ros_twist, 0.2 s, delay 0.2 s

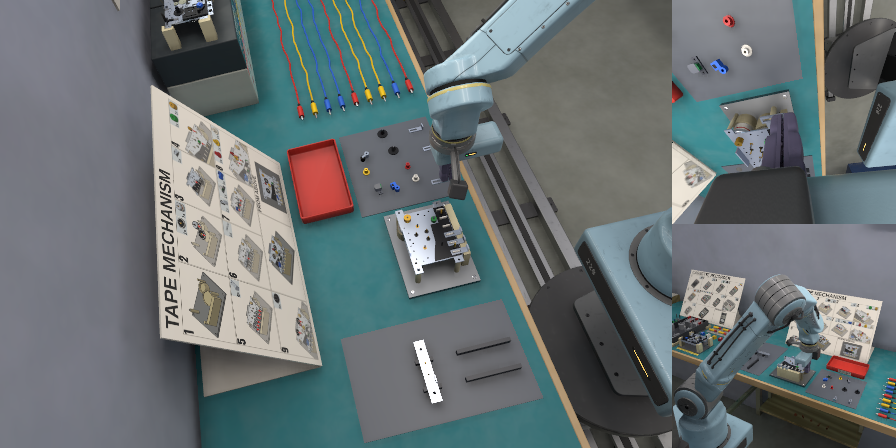R 418 -203 89, 0 -1 -100, -100 -1 0, 1. Camera 622 276 791, 0 -52 -85, -97 19 -12

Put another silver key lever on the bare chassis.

twist: {linear: {x: 0.008, y: 0.110, z: -0.042}, angular: {x: 0.00, y: 0.00, z: 0.00}}
gripper: {position: 0.000}
